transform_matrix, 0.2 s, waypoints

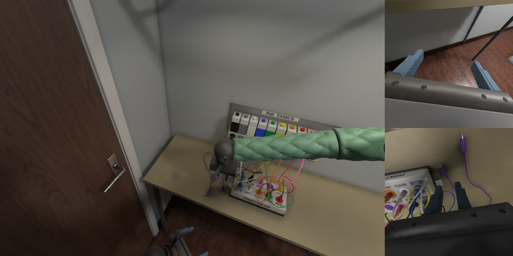R 643 -112 953, 13 -6 -99, 31 95 -1, 26. L 417 -6 813, 48 -72 -50, -83 -56 0, 100. Base. Camera 144 2 1673, 76 3 -65, 4 -100 0
right matrix: -0.942 0.309 0.128 0.643 0.304 0.951 -0.055 -0.112 -0.139 -0.013 -0.990 0.953; gripper: 0.026
left matrix: 0.278 -0.830 0.484 0.417 -0.414 -0.558 -0.720 -0.006 0.867 0.000 -0.498 0.813; gripper: 0.100
base: 0.000 0.000 0.000

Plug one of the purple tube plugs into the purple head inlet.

right matrix: -0.948 0.307 -0.086 0.650 0.306 0.952 0.023 -0.094 0.089 -0.004 -0.996 0.944
left matrix: 0.278 -0.830 0.483 0.417 -0.413 -0.558 -0.720 -0.006 0.867 0.000 -0.498 0.813
